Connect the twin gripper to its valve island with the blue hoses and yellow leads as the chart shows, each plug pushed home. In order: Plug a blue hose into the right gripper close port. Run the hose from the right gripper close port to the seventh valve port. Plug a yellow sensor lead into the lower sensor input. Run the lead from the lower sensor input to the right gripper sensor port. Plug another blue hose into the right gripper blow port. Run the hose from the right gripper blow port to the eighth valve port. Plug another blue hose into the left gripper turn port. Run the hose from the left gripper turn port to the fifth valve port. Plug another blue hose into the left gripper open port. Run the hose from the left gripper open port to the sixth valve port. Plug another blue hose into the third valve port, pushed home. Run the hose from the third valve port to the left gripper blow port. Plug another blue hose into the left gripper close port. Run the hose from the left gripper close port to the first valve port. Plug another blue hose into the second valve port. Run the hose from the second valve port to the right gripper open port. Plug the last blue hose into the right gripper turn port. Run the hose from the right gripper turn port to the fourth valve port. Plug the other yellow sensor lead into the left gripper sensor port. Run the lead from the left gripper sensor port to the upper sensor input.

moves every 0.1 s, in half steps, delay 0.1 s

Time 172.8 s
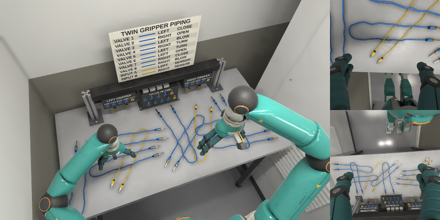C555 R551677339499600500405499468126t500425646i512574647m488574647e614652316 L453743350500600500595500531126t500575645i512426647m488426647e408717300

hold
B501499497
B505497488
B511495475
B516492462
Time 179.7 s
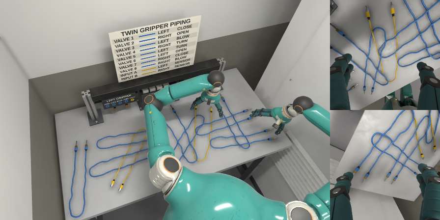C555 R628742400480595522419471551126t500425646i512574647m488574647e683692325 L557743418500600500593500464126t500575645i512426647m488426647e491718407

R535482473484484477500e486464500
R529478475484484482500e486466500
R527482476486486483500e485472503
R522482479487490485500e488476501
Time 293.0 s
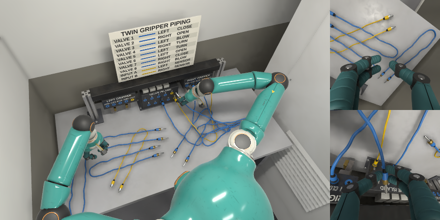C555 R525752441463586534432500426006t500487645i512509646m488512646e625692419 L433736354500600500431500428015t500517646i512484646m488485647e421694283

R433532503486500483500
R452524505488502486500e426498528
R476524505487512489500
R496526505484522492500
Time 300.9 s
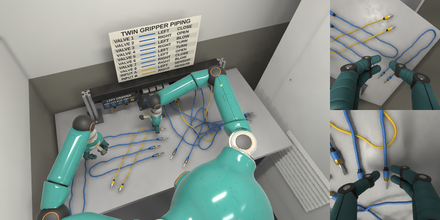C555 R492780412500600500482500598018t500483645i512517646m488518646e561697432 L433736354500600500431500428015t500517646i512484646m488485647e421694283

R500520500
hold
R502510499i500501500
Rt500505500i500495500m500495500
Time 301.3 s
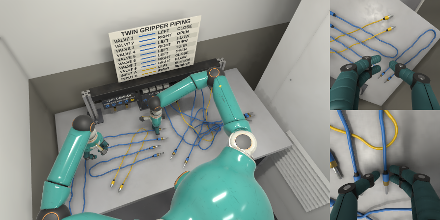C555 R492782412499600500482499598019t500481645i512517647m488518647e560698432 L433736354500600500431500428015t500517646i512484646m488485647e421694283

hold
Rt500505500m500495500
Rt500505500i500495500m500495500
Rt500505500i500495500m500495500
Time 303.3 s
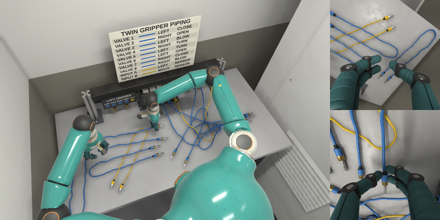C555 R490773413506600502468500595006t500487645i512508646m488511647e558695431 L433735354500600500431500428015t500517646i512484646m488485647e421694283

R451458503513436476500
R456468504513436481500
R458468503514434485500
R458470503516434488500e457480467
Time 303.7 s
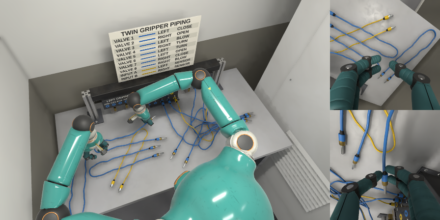C555 R480764414518597519428500569006t500487645i512508646m488511647e542691423 L433736354500600500431500428015t500517646i512484646m488485647e421694283

R459470505519436489500e465476468
R459468507520436491500e477478475
R456466511523436494500e483480480
R453462516522438497500e490478483
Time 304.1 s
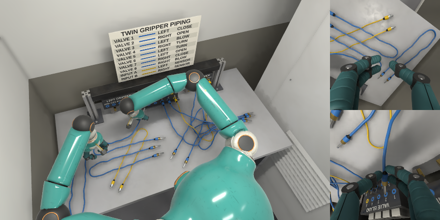C555 R470757416511591540404500528006t500487645i512509646m488511647e534687417 L433736354500600500431500428015t500517646i512484646m488485647e421694283

R452460522522444499500e496478488
R459466525514464500500
R465466523503484500500
R480496514482490496500
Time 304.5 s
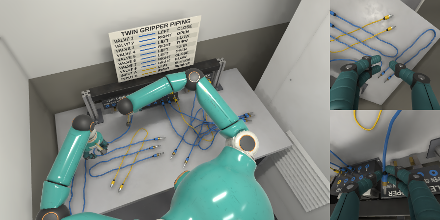C555 R461748421497585553400500494006t500487645i512509646m488511647e533683414 L433735354500600500431500428015t500517646i512484646m488485647e421693282

R489506505467486494500
R495514503455480492500
R494518502451476493500
R492516503448476493500
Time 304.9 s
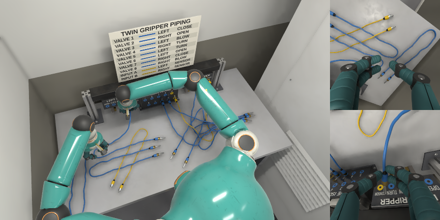C555 R458750422496596529402502482006t500487645i512509646m488511647e534687417 L433736354500600500431500428015t500517646i512484646m488485647e421693282

R494514502450476491500
R497508502468484493500
R498504501489494498500
hold
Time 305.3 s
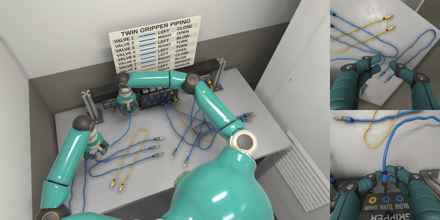C555 R457753422500600500405500469006t500487645i512509647m488511647e533695418 L433736354500600500431500428015t500517646i512484646m488485647e421693282

hold
hold
R500496510503494500500
R499492520504490499500
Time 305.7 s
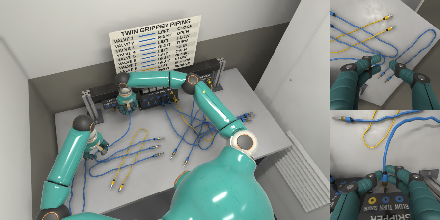C555 R457752422499600501406499467006t500487645i512509647m488511647e533695418 L433736354500600500431500428015t500517646i512484646m488485647e421693282

R498496521
R496504512
R497506510500498500500
R497504510
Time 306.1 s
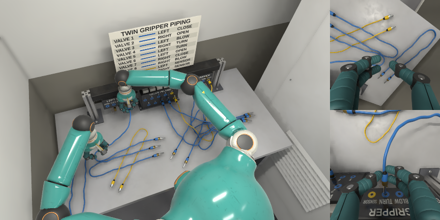C555 R457752426499600502407500464006t500487645i512509647m488511647e532696418 L433736354500600500431500428015t500517646i512484646m488485647e421693282

R497502507
R497502507
hold
hold
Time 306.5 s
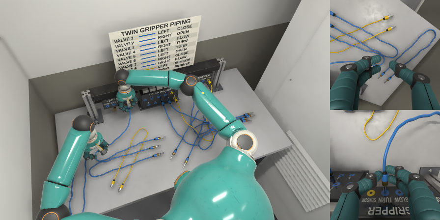C555 R456753427499600502407500464006t500487645i512509647m488511647e531696417 L433736354500600500431500428015t500517646i512484646m488485647e421693282

hold
R498500504
R497500510
R497500510
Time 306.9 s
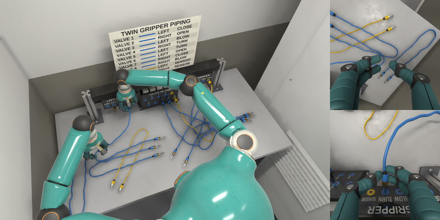C555 R456753428499600502407500464006t500487645i512509647m488511647e531696417 L433736354500600500431500428015t500517646i512484646m488485647e421693282

R496500512
R495502513
R496502515
hold
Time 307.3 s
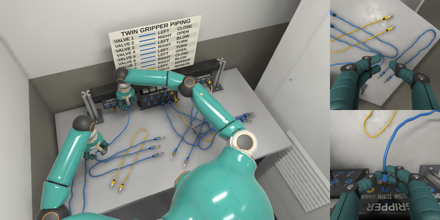C555 R455753430500600502407500463006t500487645i512509647m488511647e529697416 L433736354500600500431500428015t500517646i512484646m488485647e421693282

hold
hold
R497502510t500518492i500486494m500486494
R496502515t500526486i500480490m500479490
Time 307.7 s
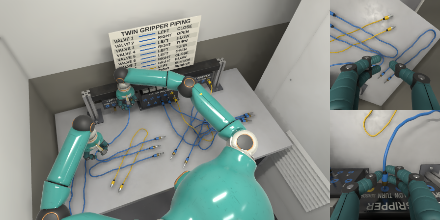C555 R455753430500600502407500463006t500487645i512509647m488511647e529697416 L433736354500600500431500428015t500517646i512484646m488485647e421693282

R494502519t500527485i500479489m500478489
R492500523
R491500526
R491502526
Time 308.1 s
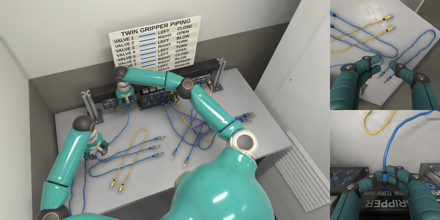C555 R454753432500600501407500463005t500488645i512509647m488511647e527698415 L433735354500600500431500428015t500517646i512484646m488485647e421693282

hold
hold
hold
hold
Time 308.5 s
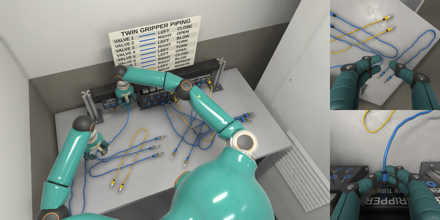C555 R454753433500600501407501463005t500487645i512509647m488511647e526699414 L433735354500600500431500428015t500517646i512484646m488485647e421693282

hold
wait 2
R500500507
R502500499t500519490i500486493m500486493
R502500499t500505498i500499498m500497498
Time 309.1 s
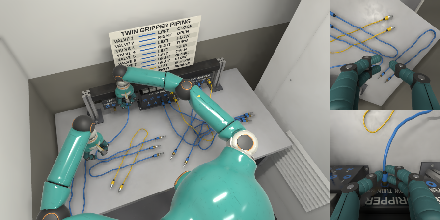C555 R454753433500600501407500463005t500488645i512509647m488511647e527698414 L433736354500600500431500428015t500517646i512484646m488485647e421693282

Rt500497501i500506500m500504500
R502498499t500495501i500507500m500504500
R501494494i500506500
R508482480i500503500e512476506
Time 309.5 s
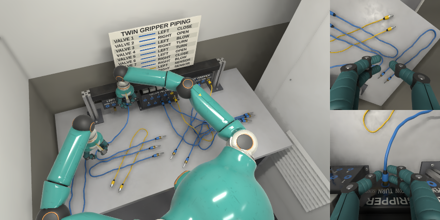C555 R454753433499600502407500464012t500485645i512513646m488515647e528698415 L433736354500600500431500428015t500517646i512484646m488485647e421693282

R517470466500504500500e525470514
R534462461500524500500t500501500i500499500e541468523
R548458464500544500500t500501500e552458525
R561482464499562498500
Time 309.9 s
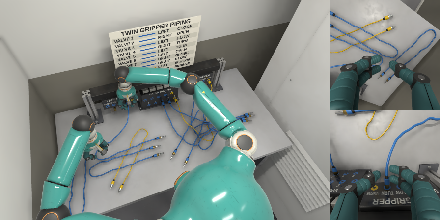C555 R459746426499600502403500475016t500483646i512516647m488516647e536690419 L433735354500600500431500428015t500517646i512484646m488485647e421694283

R569508459499574498500m500499500
R567524453499578498500
R566534448499578498500
R563540448499578498500e546490516
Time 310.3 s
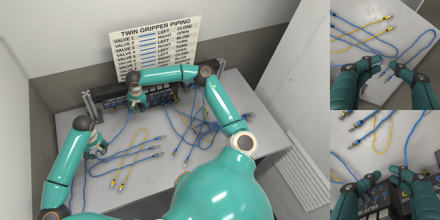C555 R474748416501600502404500528015t500484646i512515646m488515647e549687425 L433736354500600500431500428015t500517646i512484646m488485647e421694283

R562542449498578501500e545492515
R557554452498580501500e536500513
R553570457499578498500t500496500i500504500m500504500e523510511
R547576462500570500500t500494500i500506500m500506500e513512508
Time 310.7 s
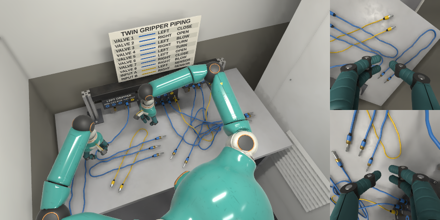C555 R487759405501600501436500577015t500484646i512515647m488515647e557686428 L433736354500600500431500428015t500517646i512484646m488485647e421694283

R540576469500558500500i500505500
R528564478500540500500
R517548486498522501500
R507526493498510501500
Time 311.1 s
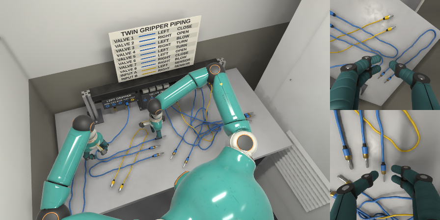C555 R494773400501600501466500594025t500478646i512521647m488521647e558690429 L433736354500600500431500428015t500517646i512484646m488485647e421694283

hold
R500500500
hold
R498502501500498500500t500503500i500497500m500497500
R494508499500494500500t500504498i500497499m500497499
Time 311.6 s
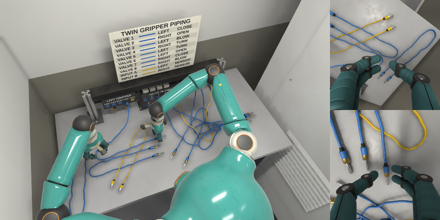C555 R495776399500600500470500596026t500478646i512521647m488521647e558691430 L433736354500600500431500428015t500517646i512484646m488485647e421694283

R490514497500490500500t500503500i500498500m500497500
R492522499500492500500t500504499i500497499m500497499
R496528501t500499500i500501500m500501500
R500526500t500499500i500500501m500500501
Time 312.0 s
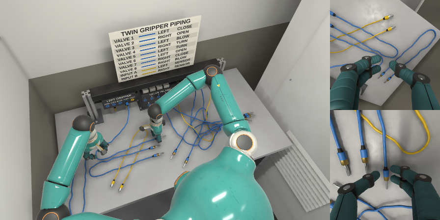C555 R493779399500600500465500594019t500482645i512518646m488518646e556693430 L433736354500600500431500428015t500517646i512484646m488485647e421694283

R500520500i500500501m500500501
hold
R502508499
Rt500504500i500496500m500495500
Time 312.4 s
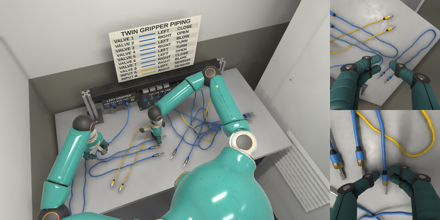C555 R493782399500600501465499594019t500481645i512517646m488517646e555695430 L433736354500600500431500428015t500517646i512484646m488485647e421694283

hold
Ri500496500
Rt500504500i500496500m500496500
Ri500496500m500496500
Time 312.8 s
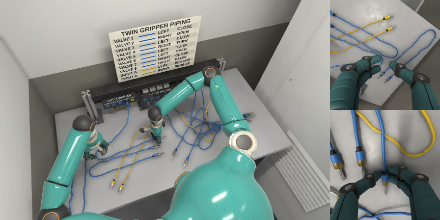C555 R493782399500600500465500594012t500484645i512514646m488514646e555695430 L433736354500600500431500428015t500517646i512484646m488485647e421694283

R502508499t500499500i500496500m500501500
Ri500496500m500501500
Ri500496500
hold
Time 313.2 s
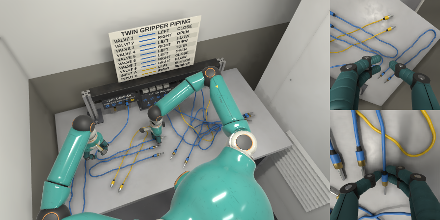C555 R493782399500600500465500594010t500484645i512510646m488513646e555695430 L433736354500600500431500428015t500517646i512484646m488485647e421694283

Rt500499501i500496501
hold
Rt500502500i500499500m500499500
R502506496t500508497i500495497m500493498
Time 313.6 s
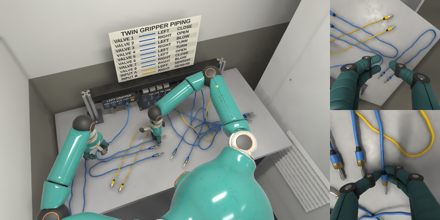C555 R493782399500600500465499594010t500483645i512508647m488513646e555695430 L433736354500600500431500428015t500517646i512484646m488485647e421694283

Rt500514494i500490495m500489496
Rt500515494i500489495m500489496
hold
hold
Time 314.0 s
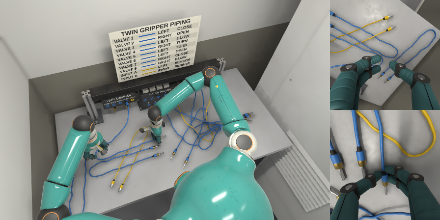C555 R493782399500600500465500594007t500486645i512507646m488512646e555695430 L433736354500600500431500428015t500517646i512484646m488485647e421694283

R501480502
R501456504500494500500e509474496
R496446515500472500500e515470497
R495452528499448498500t500509496i500493497m500493497e517482500
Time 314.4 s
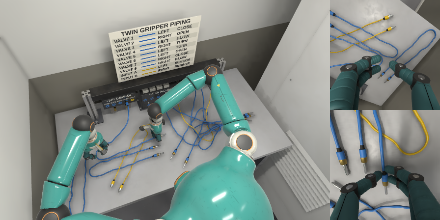C555 R493776399500600500461500592006t500486645i512508646m488512646e556693430 L433735354500600500431500428015t500517646i512484646m488485647e421694283

R492466537499436498500e518496504
R492478540498434501500i500492497m500492497e513504505
R493488542498434501500t500511495i500491496m500491496e512502504
R493490542500434500500t500513495i500489496m500490496e508504504
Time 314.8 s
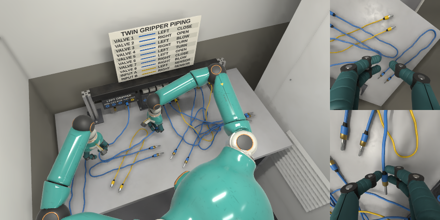C555 R491770407500600500424500565007t500486645i512508646m488512646e560691430 L433736354500600500431500428015t500517646i512484646m488485647e421694283

R493496542500434500500e503510505
R490500541500434500500
R491504543500434500500i500489495
R491506546500434500500
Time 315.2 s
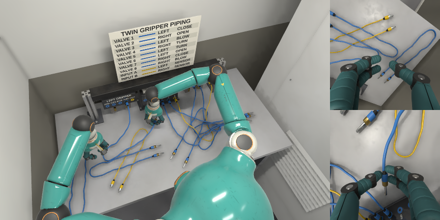C555 R489769418501600500401501515006t500486645i512508647m488512646e561693431 L433736354500600500431500428015t500517646i512484646m488485647e421694283

R490512551500436500500
R488516555500440500500
R490520551500462500500
R492522540e493512500
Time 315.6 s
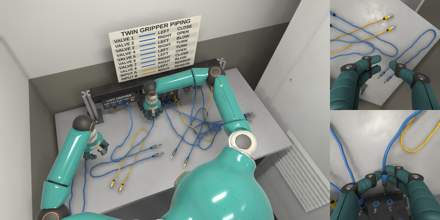C555 R487772428501600500403501477006t500486645i512508647m488511646e561697432 L433736354500600500431500428015t500517646i512484646m488485647e421694283

R495516523e494504499
hold
hold
R500498500501498502500
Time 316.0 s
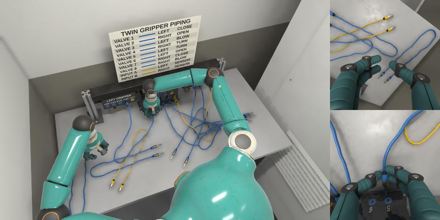C555 R486774432501600500403501475006t500486645i512508647m488511646e559699432 L433736354500600500431500428015t500517646i512484646m488485647e421694283

hold
hold
R497498510498492501500
R495496521498484501500
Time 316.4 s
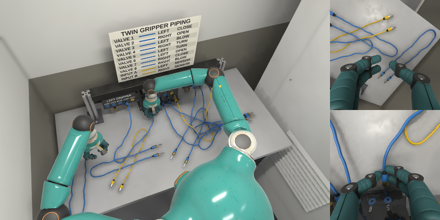C555 R486774432500600501404500473006t500486645i512508647m488511646e560699432 L433736354500600500431500428015t500517646i512484646m488485647e421694283

R495500521498488501500
R498504514
R497506510
R497504510
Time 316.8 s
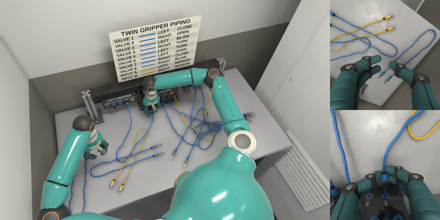C555 R485774436499600500406499467006t500486645i512508647m488511646e560700432 L433736354500600500431500428015t500517646i512484646m488485647e421694283

R496502508
R497502507
hold
hold
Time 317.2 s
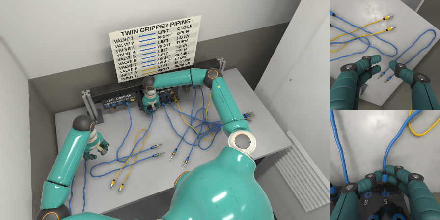C555 R485775438499600500406499467006t500486645i512508647m488511646e559701432 L433736354500600500431500428015t500517646i512484646m488485647e421694283

R500500500
hold
hold
R498500504
R497500510
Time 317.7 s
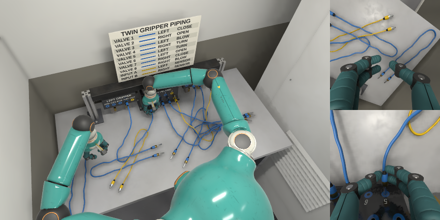C555 R485775438499600500406499467006t500486645i512508647m488511646e559701432 L433736354500600500431500428015t500517646i512484646m488485647e421694283

R495500511
R496500512
R496498515
R494500516
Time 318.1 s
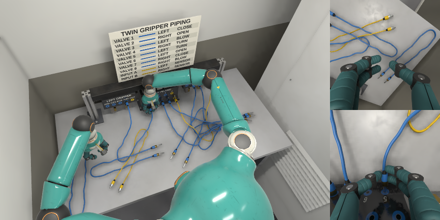C555 R484775439500600499406499467006t500486645i512508647m488511646e558701432 L433736354500600500431500428015t500517646i512484646m488485647e421694283

hold
hold
R497500510
R496500515t500521489i500483491m500484493
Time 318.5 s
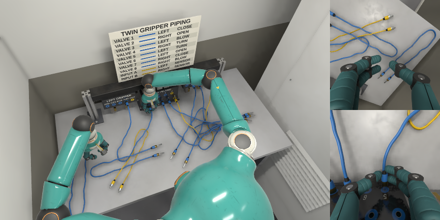C555 R484775441500600499406499467006t500486645i512508647m488511646e557702432 L433736354500600500431500428015t500517646i512484646m488485647e421694283

R492502520t500526486i500479489m500480491
R492502523
R490502527t500526486i500479489
R489502530
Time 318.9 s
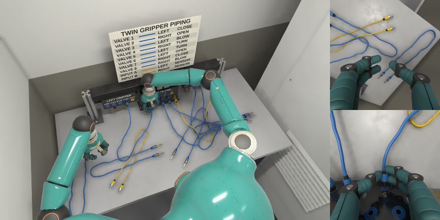C555 R483775442500600499406500466005t500486645i512507646m488511646e556702432 L433735354500600500431500428015t500517646i512484646m488485647e421694283

hold
hold
hold
hold
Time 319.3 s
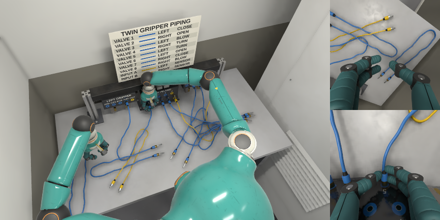C555 R483775444500600499406500466005t500486645i512507646m488510646e555703432 L433735354500600500431500428015t500517646i512484646m488485647e421694283

hold
hold
hold
hold
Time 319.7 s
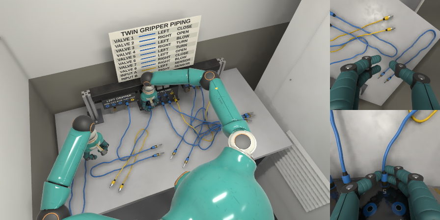C555 R483775444500600499406500466005t500486645i512507646m488510646e555703432 L433735354500600500431500428015t500517646i512484646m488485647e421694283

hold
R497500507t500525486i500480489
R500500497t500517492i500488494m500488495
R500500497t500505498i500501498m500499499
Rt500497501i500508500m500504501
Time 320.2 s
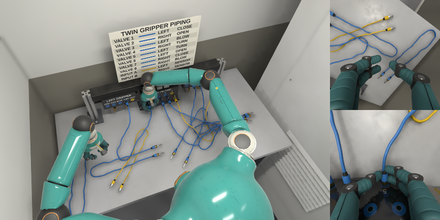C555 R483775443500600500406500467005t500486645i512507646m488511646e556702432 L433736354500600500431500428015t500517646i512484646m488485647e421694283

R499498498t500497501i500508501m500505501
R500494493t500497501i500507501
R505484479i500503500m500502500e509478499
R513466466500498500500e517470500
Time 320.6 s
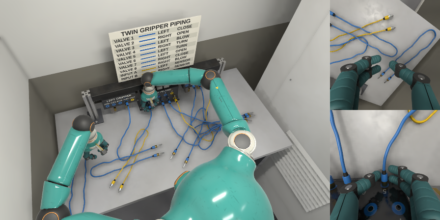C555 R483774443499600500406499467015t500483646i512515647m488515647e556702432 L433736354500600500431500428015t500517646i512484646m488485647e421694283

R517434461500490500500e524464500
R518408460500478500500t500501500e528456498
R522396455499462498500e525452494
R527396444499452498500e529452492
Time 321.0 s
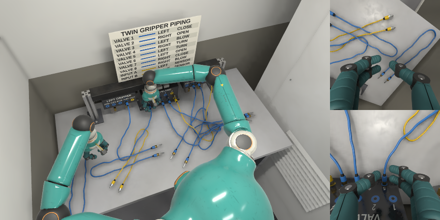C555 R486761435499600500409499459016t500483646i512516646m488516647e561694432 L433736354500600500431500428015t500517646i512484646m488485647e421694283

R529406440499456498500e523456491
R530424442499464498500
R521438453497476500500
R516462467499486498500
